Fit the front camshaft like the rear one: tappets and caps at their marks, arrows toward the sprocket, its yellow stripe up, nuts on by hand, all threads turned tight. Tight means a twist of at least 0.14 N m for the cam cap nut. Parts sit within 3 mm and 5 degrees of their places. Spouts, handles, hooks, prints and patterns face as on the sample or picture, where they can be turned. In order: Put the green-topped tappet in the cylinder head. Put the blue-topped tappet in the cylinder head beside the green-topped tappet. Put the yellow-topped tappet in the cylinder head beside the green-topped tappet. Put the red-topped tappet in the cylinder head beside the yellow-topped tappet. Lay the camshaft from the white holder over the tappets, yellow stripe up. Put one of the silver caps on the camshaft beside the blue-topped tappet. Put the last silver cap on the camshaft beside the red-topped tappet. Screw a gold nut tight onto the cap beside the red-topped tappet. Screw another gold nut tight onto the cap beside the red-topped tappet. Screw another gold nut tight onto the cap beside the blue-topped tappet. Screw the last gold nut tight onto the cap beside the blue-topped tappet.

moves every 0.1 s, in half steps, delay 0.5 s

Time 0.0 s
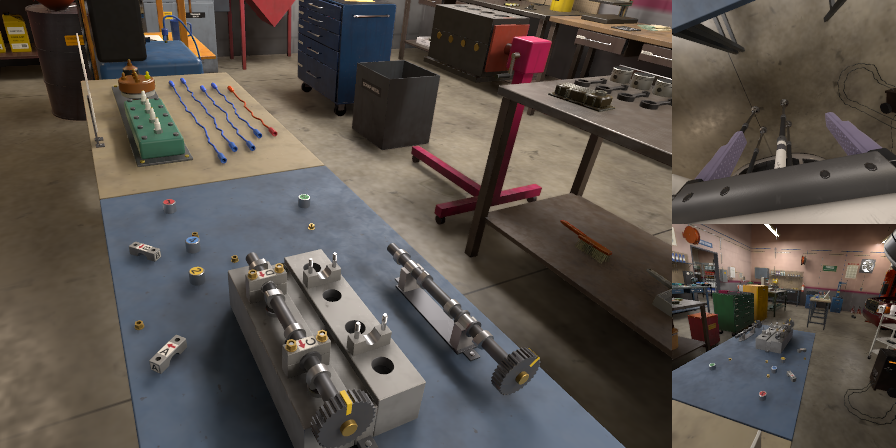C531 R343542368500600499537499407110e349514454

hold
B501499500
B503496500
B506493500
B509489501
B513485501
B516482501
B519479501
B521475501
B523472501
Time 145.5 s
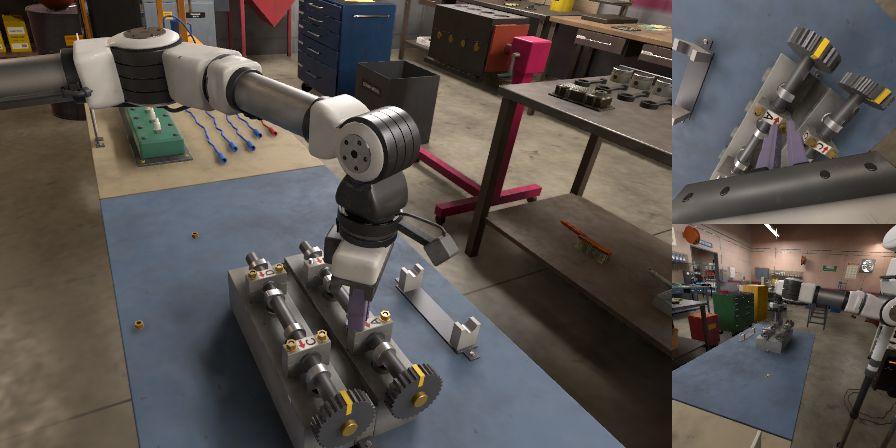C531 R511602363500600500467500406010e439542419

hold
hold
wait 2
R500498500500494500500
R500498500500464500500
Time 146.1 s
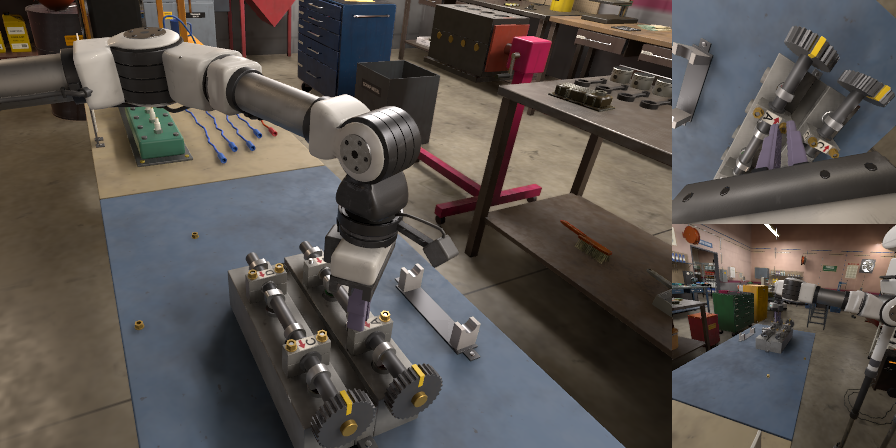C531 R511602363500600500466500406010e439542419

R500500500500432500500
R500500500500408500500
R499500501500394500500
R499500501500390500500
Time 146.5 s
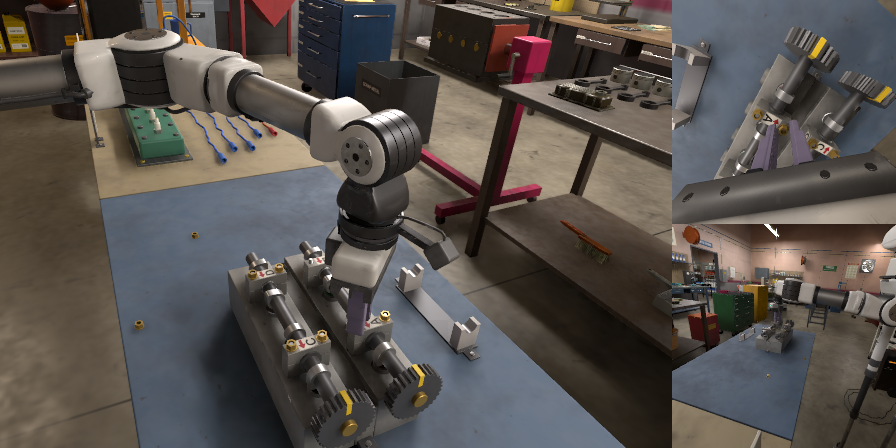C531 R511603362500600500466500406018e439543418

R500500500500390500500
R500498500501388499500
R500498500501388499500
R500500500500388500500
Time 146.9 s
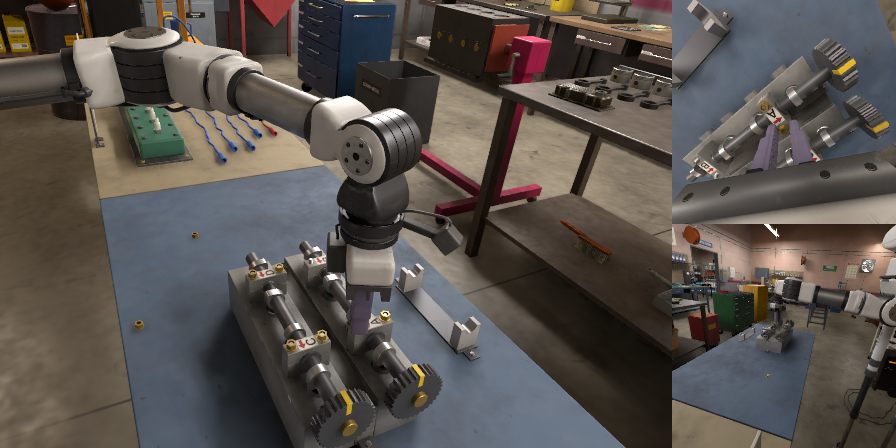C531 R511603362500600500520500402018e439542418

R500500500500388500500
R500500500500388500500
R500500500500390497500
R500498500501390499500
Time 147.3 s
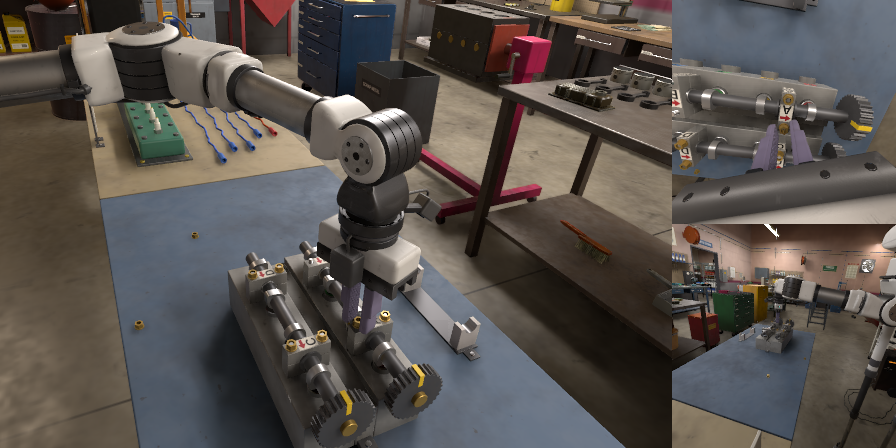C531 R511602362500600501586500449018e439540418

R499498501500388500500
R500500500500388500500
R501502501500388500500
R500500500500388500500
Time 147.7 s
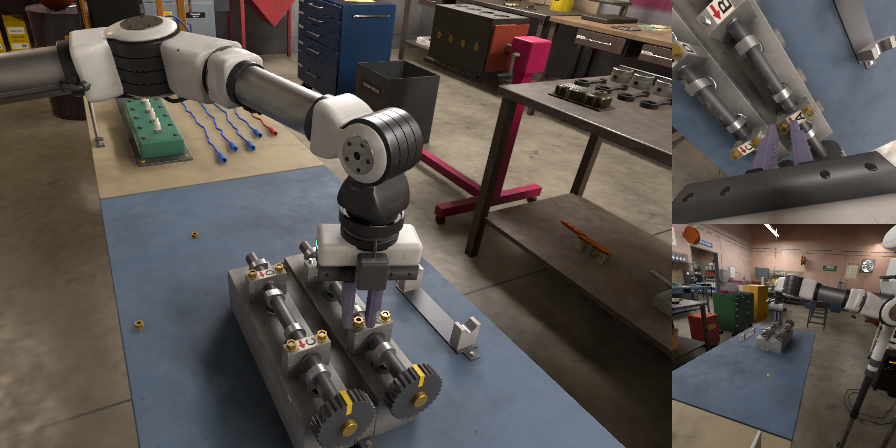C531 R511602362500600500595500530018e439538418

R500500500501388499500
R500500500501390499500
R499500499500390500500
R500500500500388500500
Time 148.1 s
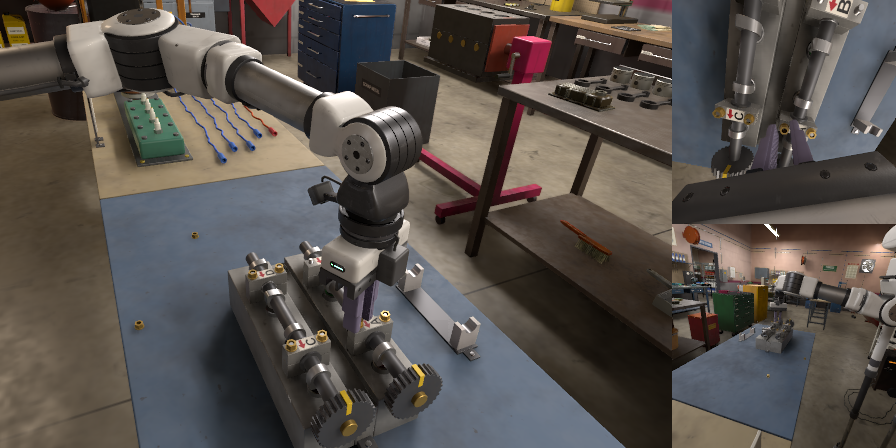C531 R511602362500600500542500591018e439536417

R500500500501388499500
R500500500501388499500
R500500500500390500500
R500500500500400500500
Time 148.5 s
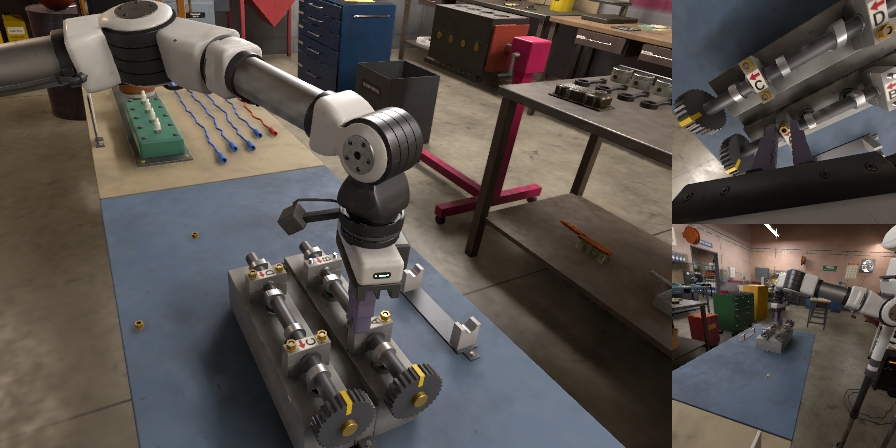C531 R511602362500600500461500592018e438534417

R500500500500416500500
R500500500500450500500
R500500500500482500500
hold
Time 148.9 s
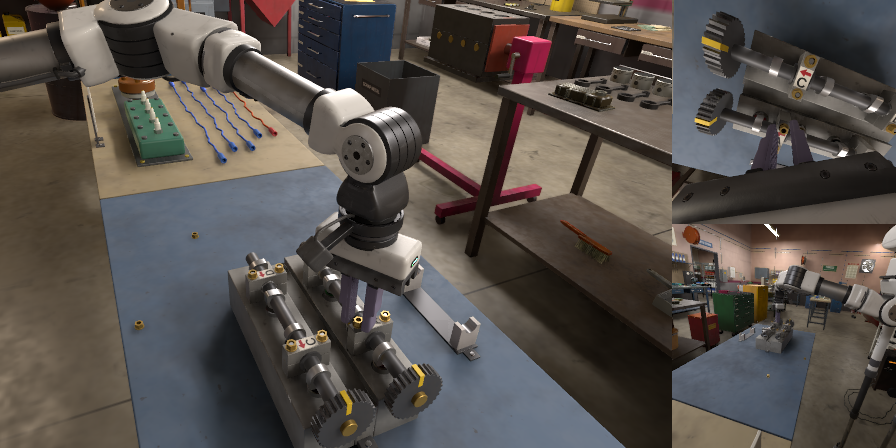C531 R511602362500600500405500533018e438531416

hold
R500500500500502500483
hold
hold
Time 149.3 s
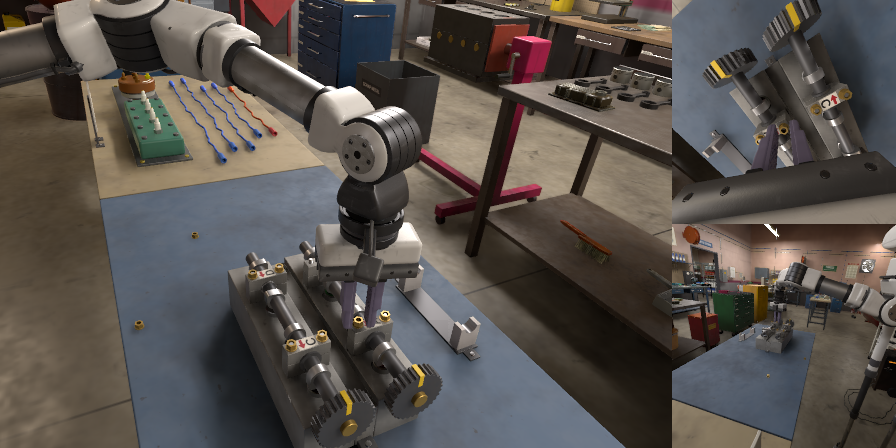C531 R511602362500600500401500483018e438529415

hold
hold
hold
R499500501500506500500
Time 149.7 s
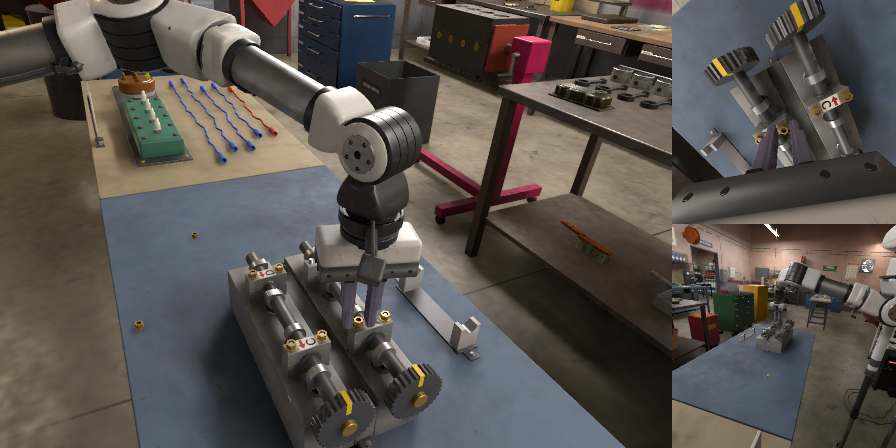C531 R511602362500600499401500483018e438529415

R499500501500534500500
R500500500500568500500
R500500500500594500500
R500500500500606500500
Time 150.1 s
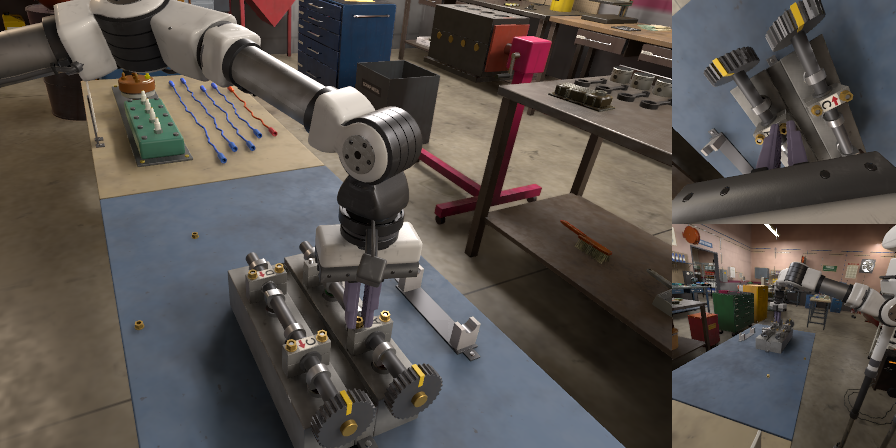C531 R511602362500600499401500483010e438529415

R500500500500610500500
R500500500500610500500
R500500500500612500500
R500500500499612501500
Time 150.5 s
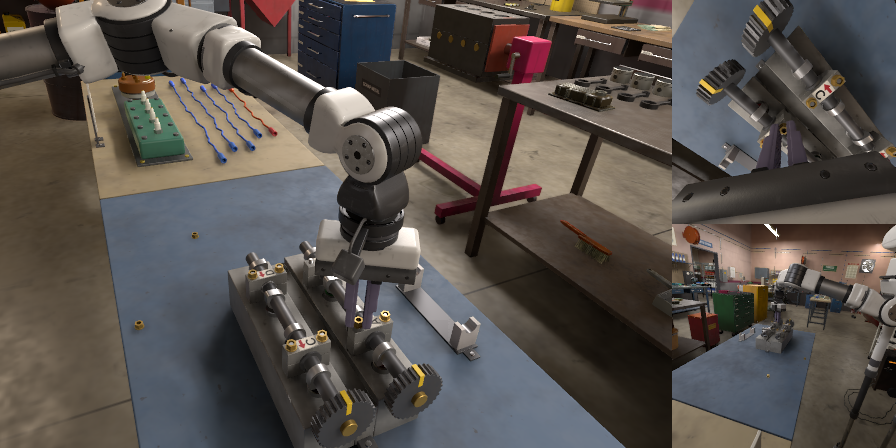C531 R511602362500600500404500528010e438531416

R500500500499612501500
R500500500500612500500
R500500500500610500500
R500500500500610503500
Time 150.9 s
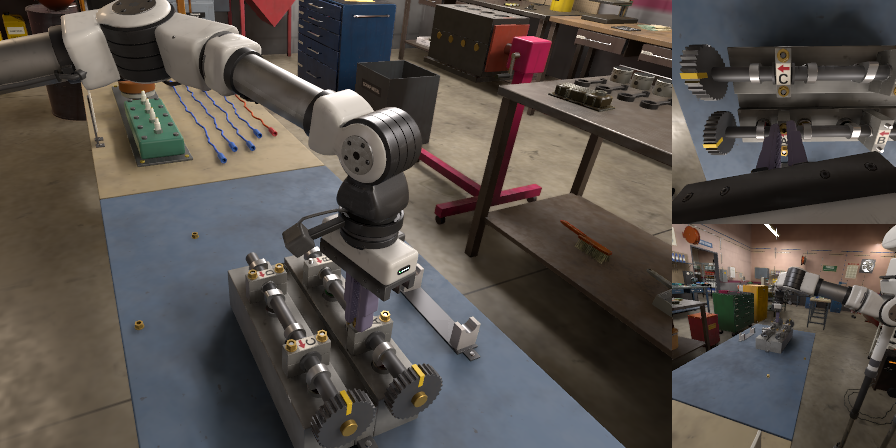C531 R511602362500600500456500590010e438534417

R500500500500612503500
R500500500500612500500
R500500500500612500500
R500500500499612501500
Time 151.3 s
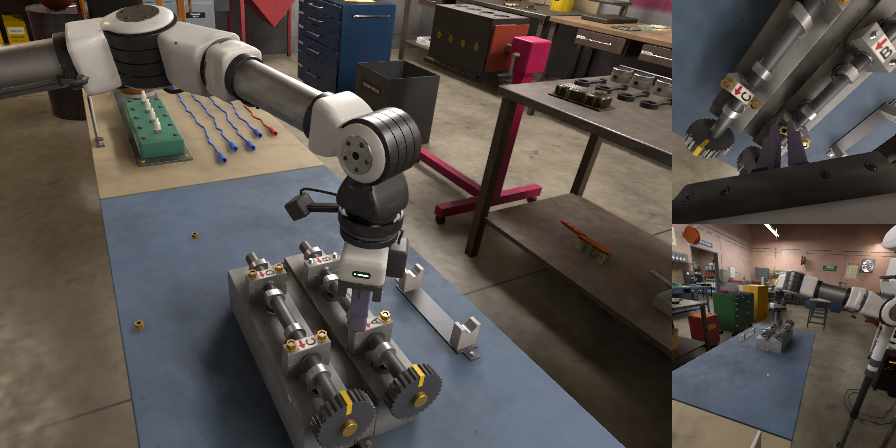C531 R511602362500600500536500593010e438536418

R500500500499612501500
R500500500500612500500
R500500500500610500500
R500500500500610503500
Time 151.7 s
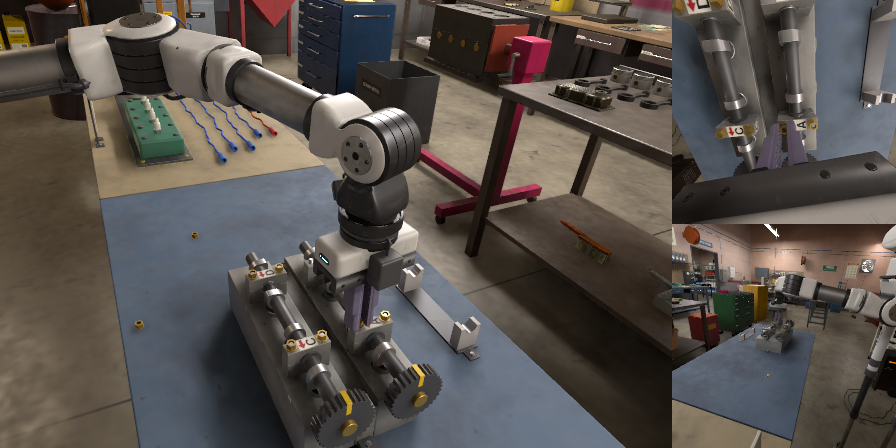C531 R511602362500600500594500535010e439539418

R500500500501612501500
R500500500500612500500
R500500500500612500500
R500500500501610501500
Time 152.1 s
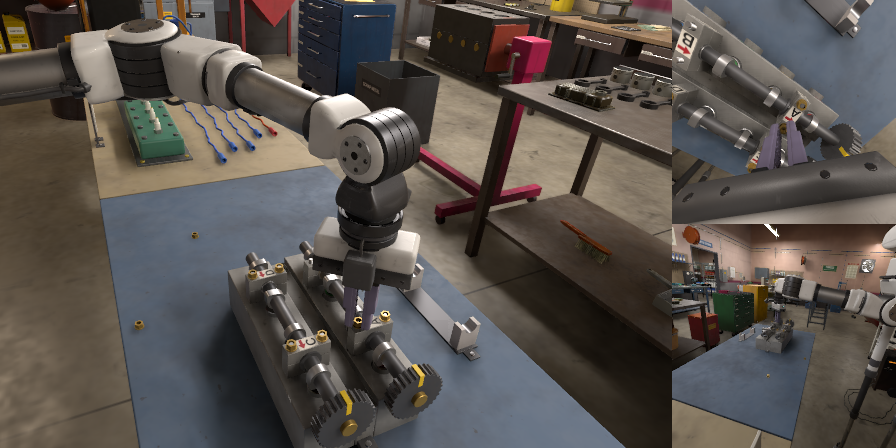C531 R511603363501600500589499454010e439540418

R500500500501600501500
R500500500500584500500
R500500500500550500500
R500500500500518500500
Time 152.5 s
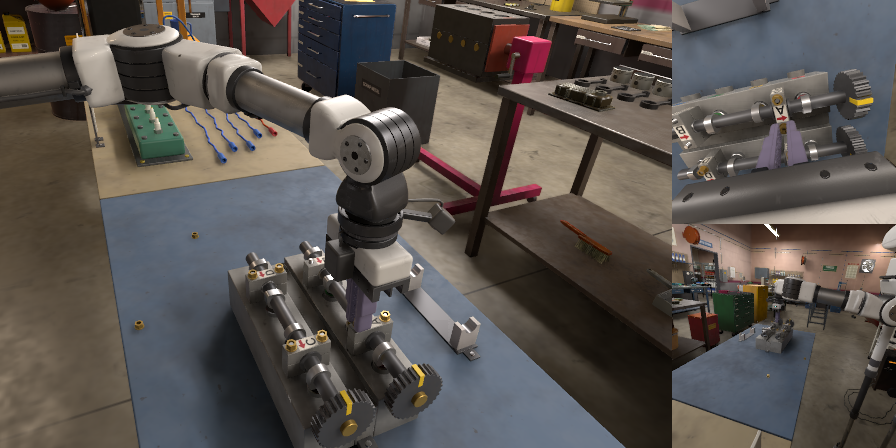C531 R511603362501600500526500403010e439542419

hold
hold
R500500500500500500510
R500500500500500500508
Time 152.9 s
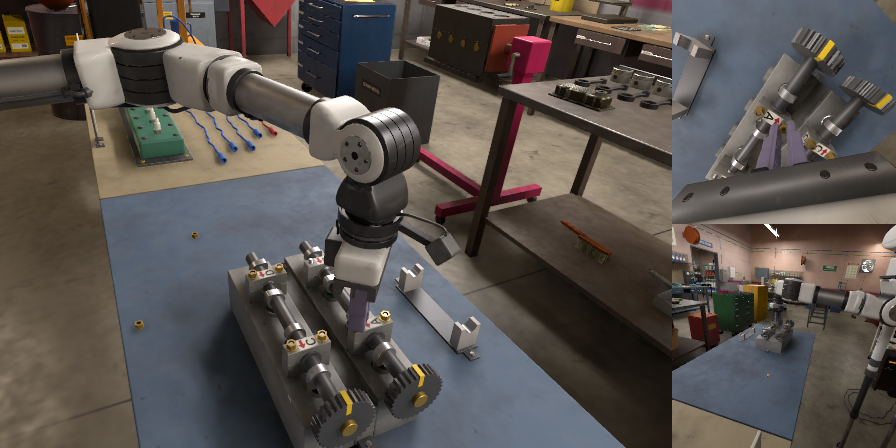C531 R511603362500600500467500406010e439543419

hold
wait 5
R500500500500494500500
R500500500500464500500
R500500500500432500500
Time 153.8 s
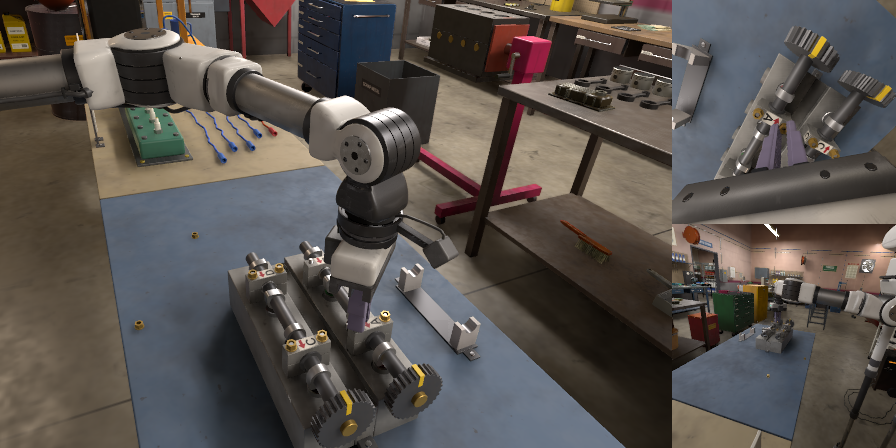C531 R511603362501600500466500406011e439543419

R500500500500408500500
R499500499500394500500
R499500499500390500500
R500500500500390500500
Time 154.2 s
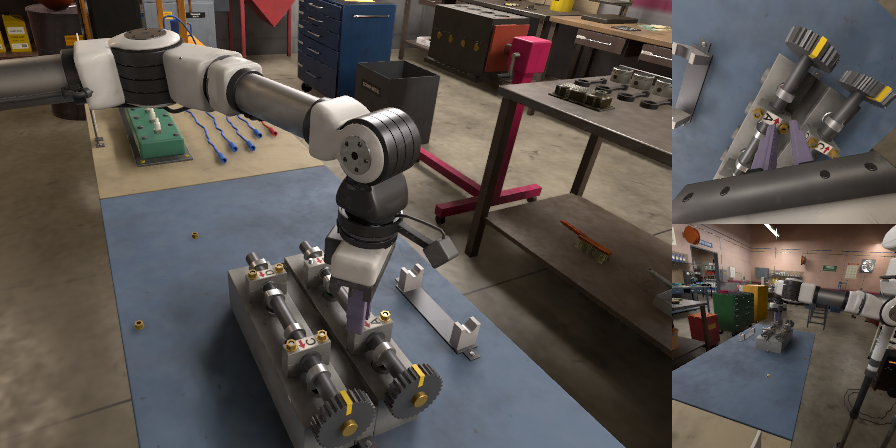C531 R511603363500600500471500404018e439542419

R501500501500388500500
R500498500500388500500
R500498500500388500500
R500500500500388500500
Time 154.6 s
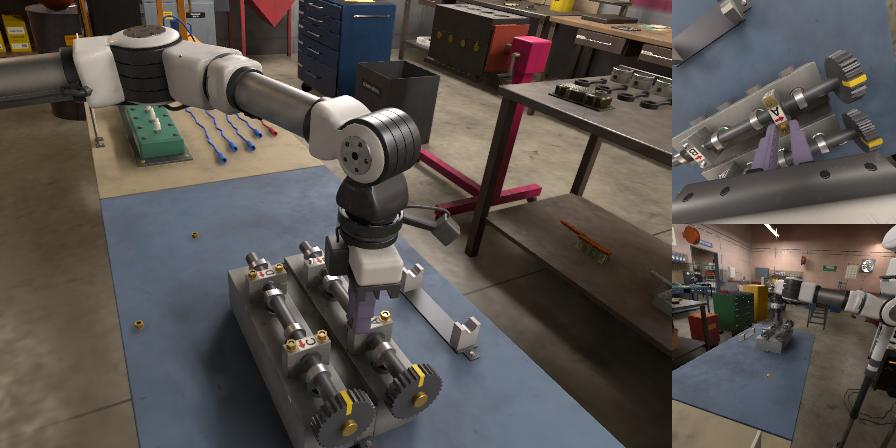C531 R511603362500600500540500408018e439541418

R500502500501388499500
R500500500501388499500
R500500500500390500500
R500500500500390500500
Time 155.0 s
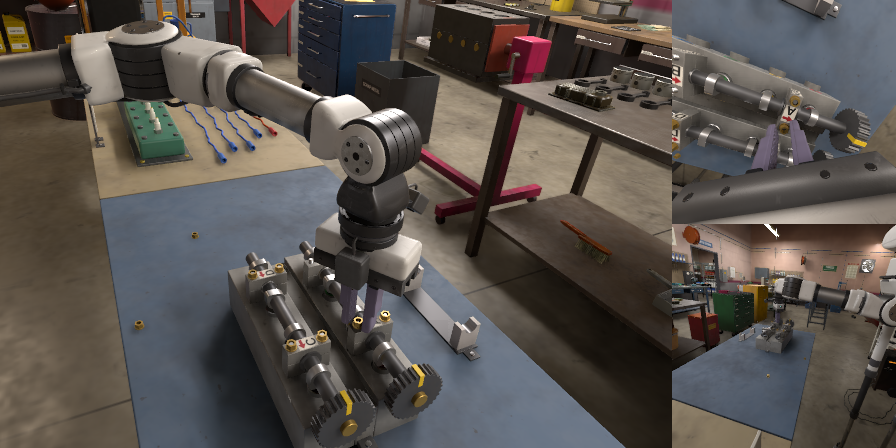C531 R511602362500600500595500468018e439540418

R500500500500388500500
R500500500501388499500
R500500500501388499500
R500500500500388500500
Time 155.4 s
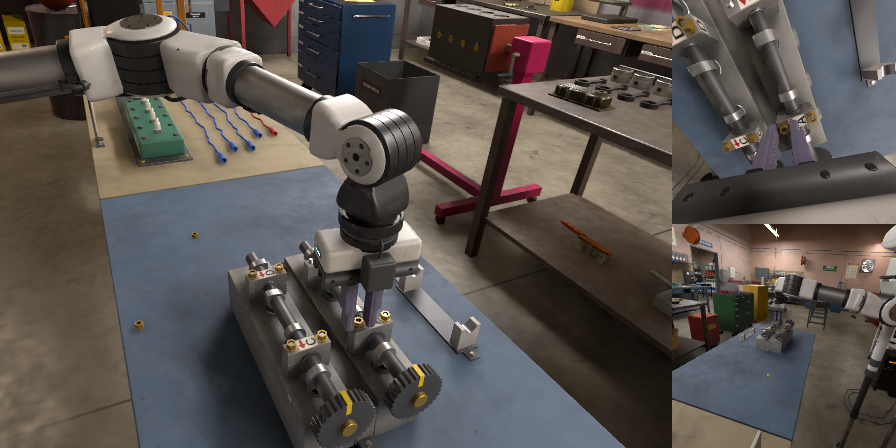C531 R511602362500600500587500549018e439538417

R501500501500388500500
R500500500501390499500
R500500500501390499500
R500500500500388500500
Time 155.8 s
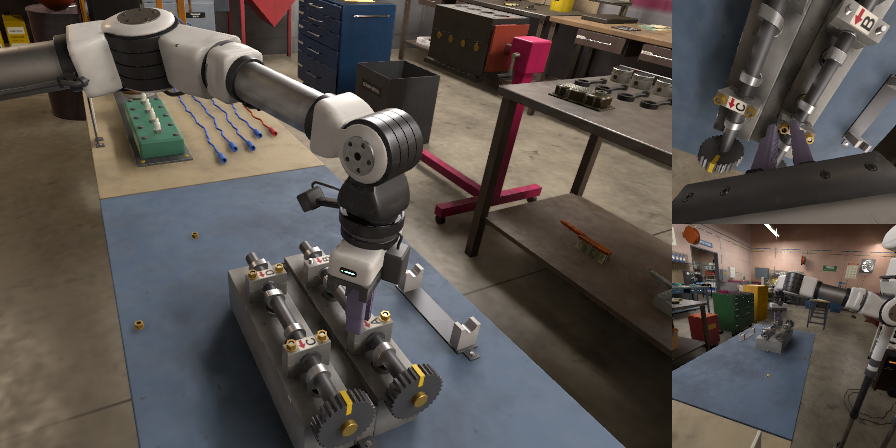C531 R511603362500600500522500597018e439536417

R500500500500388500500
R500500500501390499500
R500498500501400499500
R500500500500416500500
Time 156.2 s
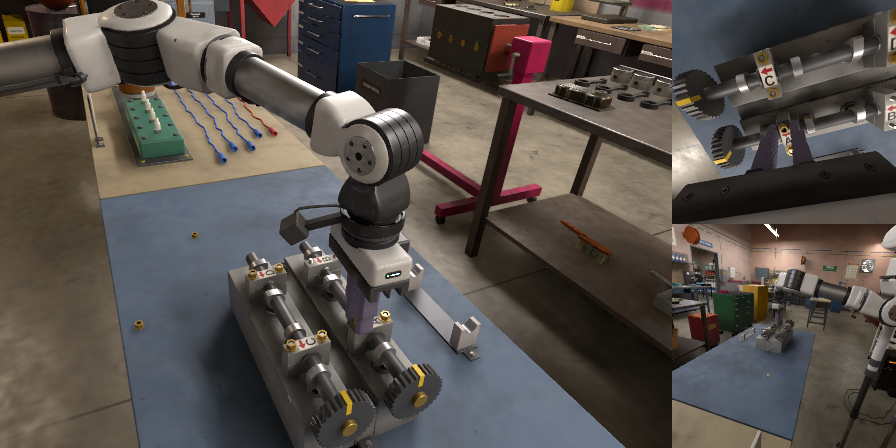C531 R511603362500600500443500582018e438533416

R500500500500450500500
R500500500500482500500
hold
hold
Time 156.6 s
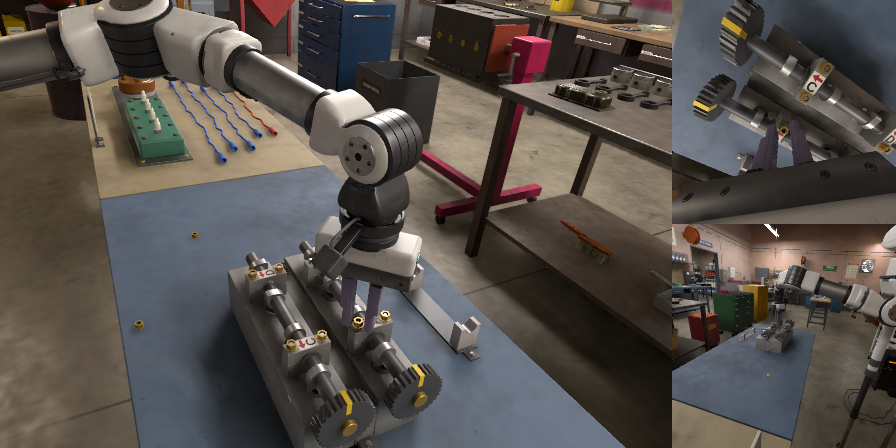C531 R511603362500600500401500514018e438530415

R500500500500500500483
hold
hold
hold
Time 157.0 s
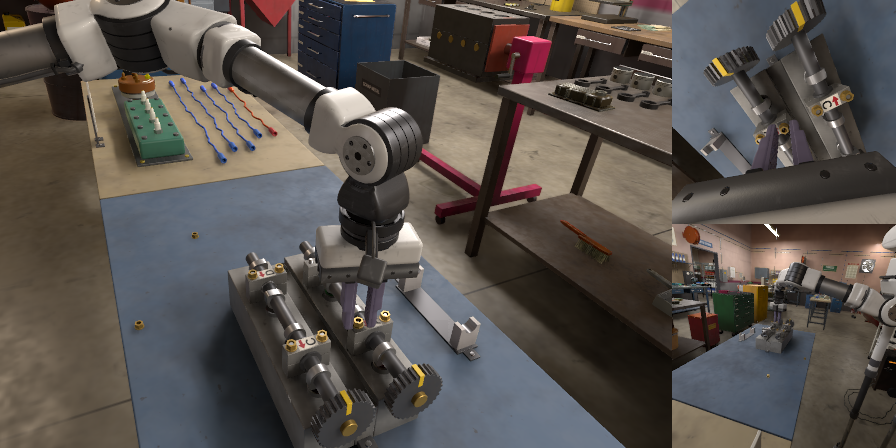C531 R511602362500600500402500483018e438529415

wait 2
R500500500500506500500
R500500500500536500500
R500500500500570500500
R500500500500594500500
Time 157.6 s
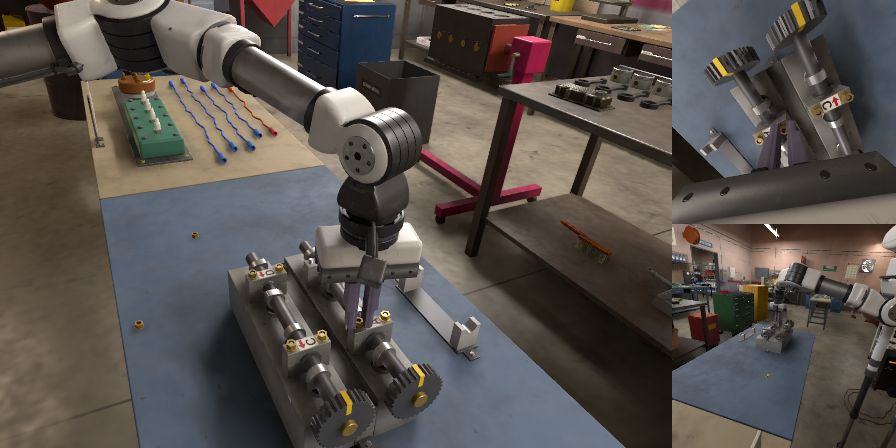C531 R511602362500600500402500482010e438529415

R500500500499606501500
R500500500499610501500
R500500500500610500500
R500500500500610500500
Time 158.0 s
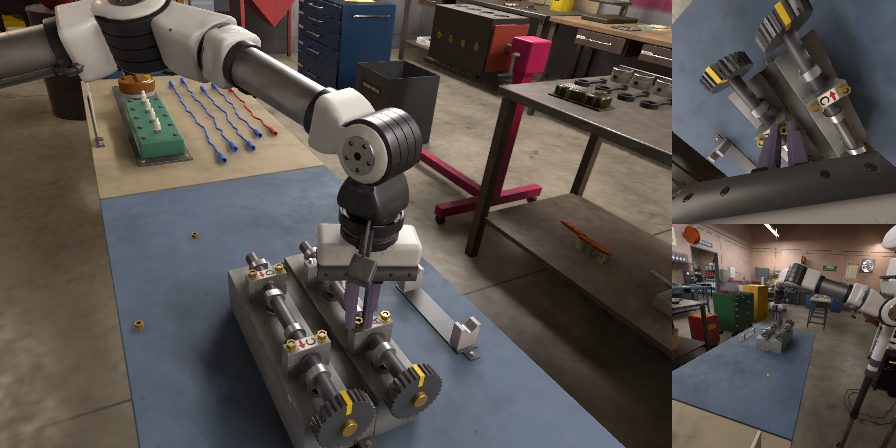C531 R511602362500600500400500509010e438530416

R500500500499612501500
R500500500499612501500
R500500500499612501500
R500500500499612501500
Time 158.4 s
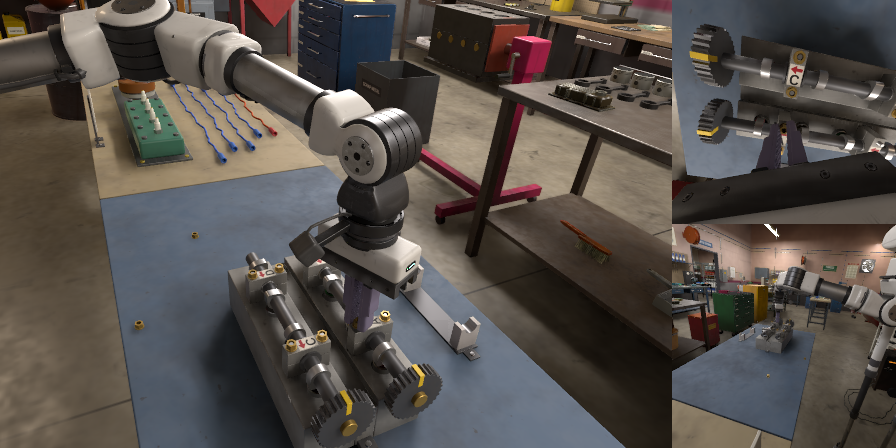C531 R511603362500600500438500578010e438533417

R500500500500612500500
R500500500500610500500
R500500500500610503500
R500500500500612503500
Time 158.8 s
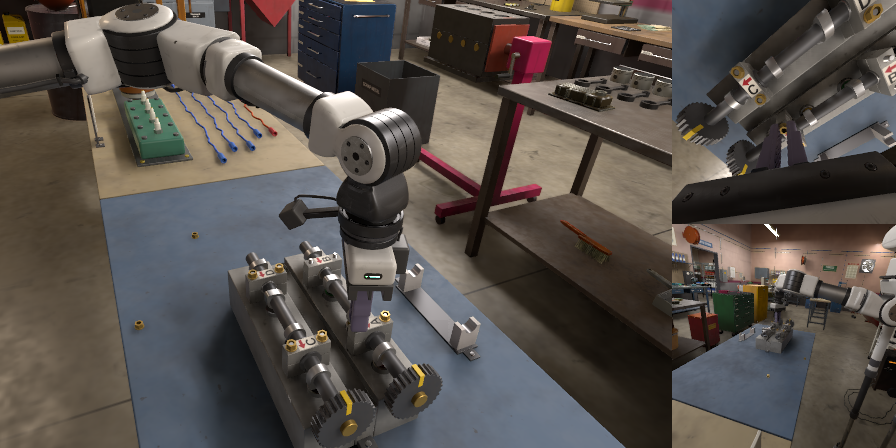C531 R511603362500600500517500599010e438536417

R500500500500612500500
R500500500500612500500
R500500500500612503500
R500500500499612501500
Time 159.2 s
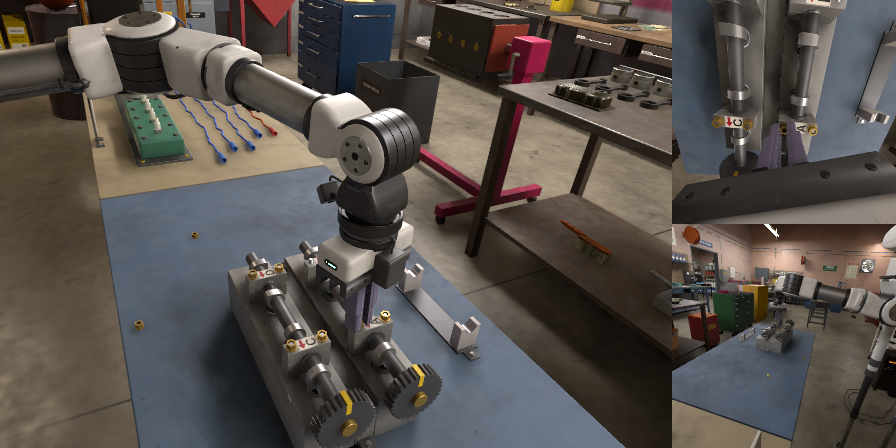C531 R511603363500600500584500554010e439538418

R500500500500612500500
R500500500500612500500
R500500500500610500500
R500500500501610501500
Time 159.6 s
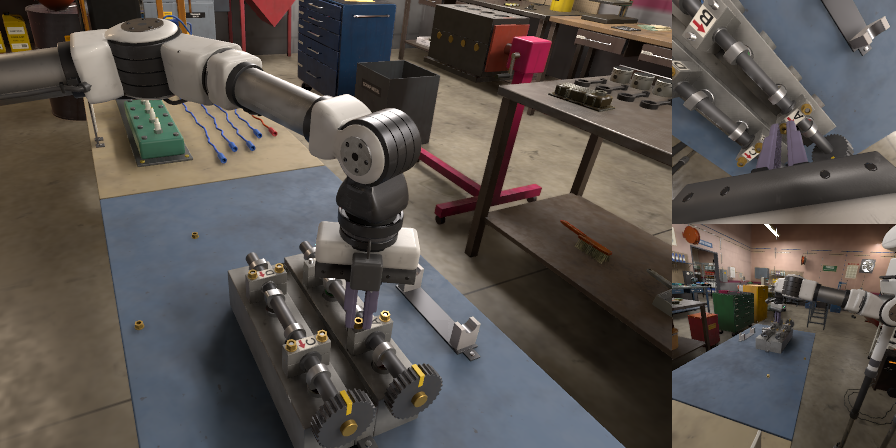C531 R511603363500600500596500474010e439540418

R500500500501610501500
R500500500500602500500
R500500500500586500500
R500500500501550501500
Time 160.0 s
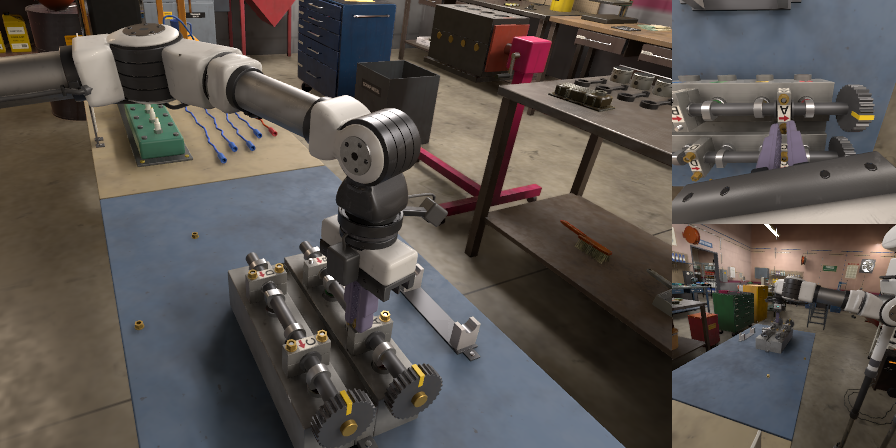C531 R511603363501600500545500411010e439542419

hold
R500500500500502500500
hold
R500500500500500500510
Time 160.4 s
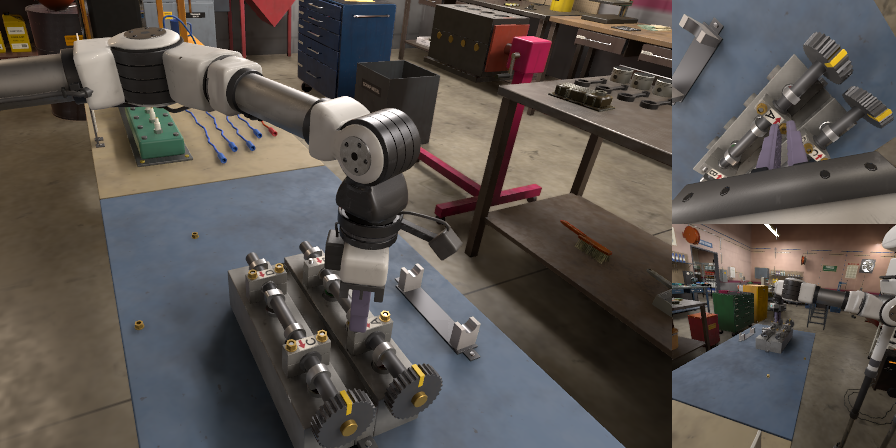C531 R511603362501600500473500404010e439543419

R500500500500500500508
hold
hold
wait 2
R500500500500494500500
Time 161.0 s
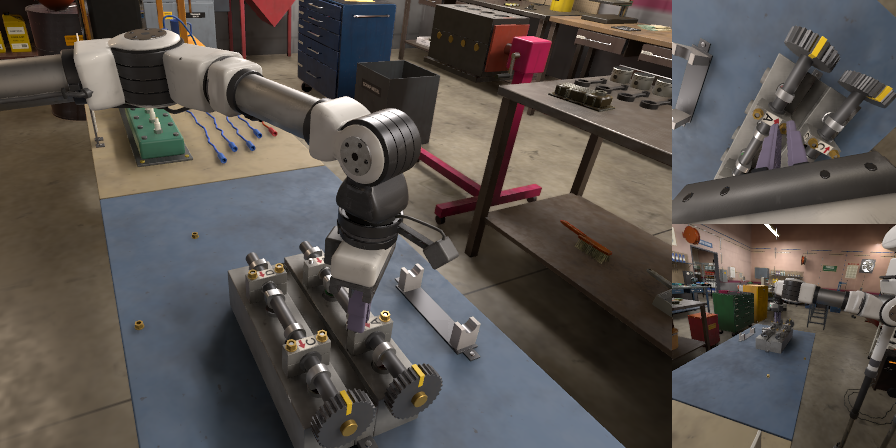C531 R511603362500600500466500406010e439543419

R500500500500464500500
R500500500500432500500
R500500500500408500500
R500500500500394500500
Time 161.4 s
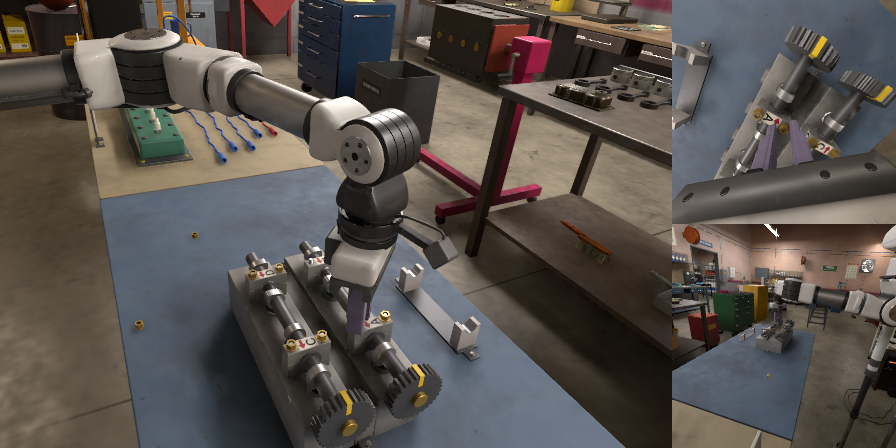C531 R511603363500600500466500406018e439543419

R499500499500390500500
R499500499500390500500
R500500500500388500500
R501500501500388500500
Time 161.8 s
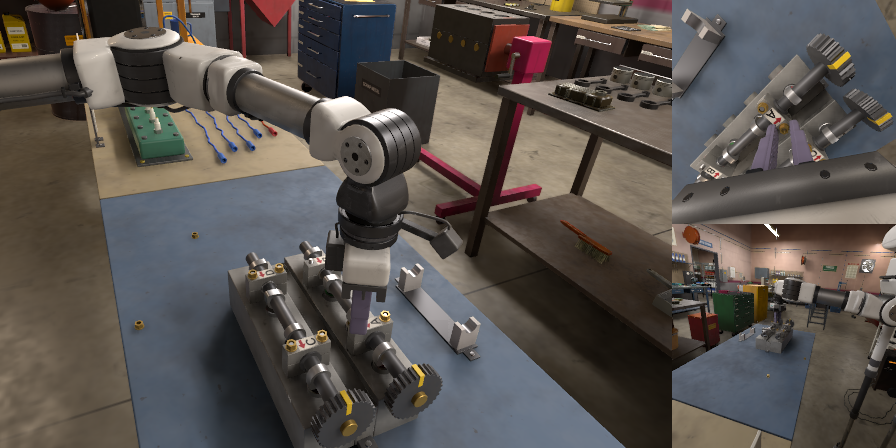C531 R511603363500600500510500400018e439542418

R500500500501388499500
R500500500501388499500
R500500500500388500500
R500500500500388500500
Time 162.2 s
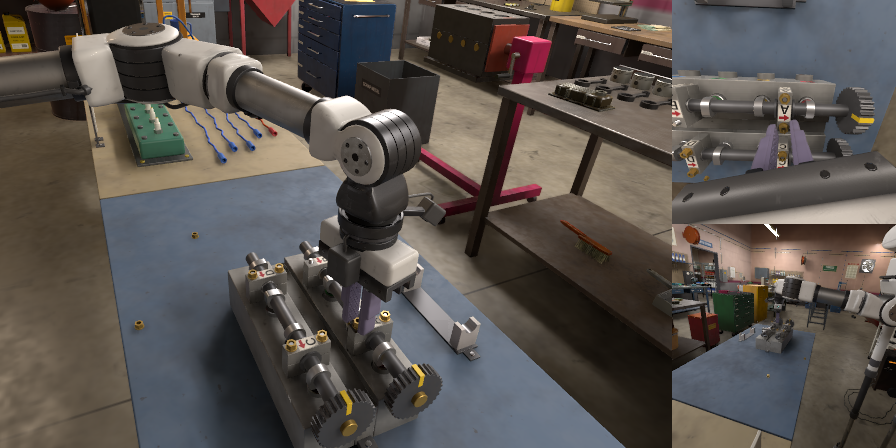C531 R511603362500600500580500440018e439541418

R500500500500390500500
R500500500501390499500
R501500501501388499500
R500500500499388499500
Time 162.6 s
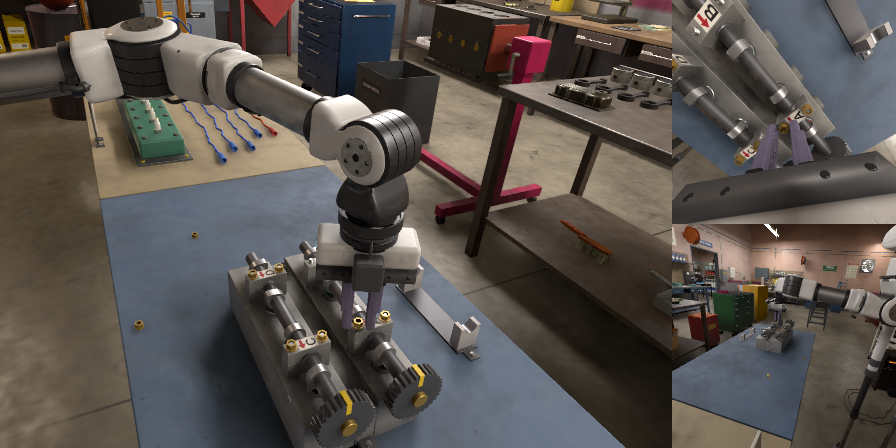C531 R511603362500600500598500520018e439539418

R500500500499388499500
R499500501500388500500
R500500500501390499500
R500500500501390499500
